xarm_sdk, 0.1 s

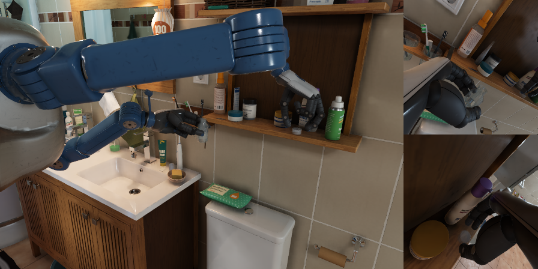R 735 -652 1247, 0 1 -100, 30 -95 -1, 48, tips 21 32 177, 34 101 178, 9 102 178, -14 57 94, -30 55 85. L 598 -329 1195, 24 -91 -34, -97 -26 0, 34, tips 21 -39 176, 33 -94 178, 9 -94 177, -14 -61 80, -31 -59 73. Camera -259 -927 1544, 77 54 -33, 58 -82 1
right.set_servo_cartesian([734.9, -651.6, 1246.7, -179.6, 0.1, 17.7])
right.set_gripper_position(301)
right.move_thumb(21.3, 31.7, 176.5)
right.move_index(33.7, 101.0, 178.0)
right.move_middle(8.8, 101.6, 177.7)
right.move_ring(-13.9, 57.1, 93.8)
right.move_little(-30.4, 55.4, 84.7)
left.set_servo_cartesian([597.7, -329.1, 1194.7, 179.5, -70.1, -74.5])
left.set_gripper_position(212)
left.move_thumb(20.9, -38.7, 176.3)
left.move_index(33.4, -93.7, 177.6)
left.move_middle(9.0, -94.5, 177.1)
left.move_ring(-14.1, -60.6, 79.9)
left.move_little(-31.0, -59.2, 72.6)

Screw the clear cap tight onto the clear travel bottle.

right.set_servo_cartesian([735.0, -651.4, 1240.8, -179.7, 0.0, 17.8])
right.move_thumb(21.2, 32.3, 176.8)
right.move_index(33.7, 101.0, 177.7)
right.move_middle(8.7, 101.0, 177.8)
right.move_ring(-13.9, 57.0, 94.2)
right.move_little(-30.1, 55.7, 84.7)
left.set_servo_cartesian([597.5, -329.0, 1194.9, 179.5, -70.1, -74.5])
left.set_gripper_position(120)
left.move_thumb(22.8, -60.8, 170.3)
left.move_index(32.2, -84.4, 175.4)
left.move_middle(8.3, -82.6, 173.0)
left.move_ring(-14.3, -61.0, 79.7)
left.move_little(-30.4, -59.2, 72.6)
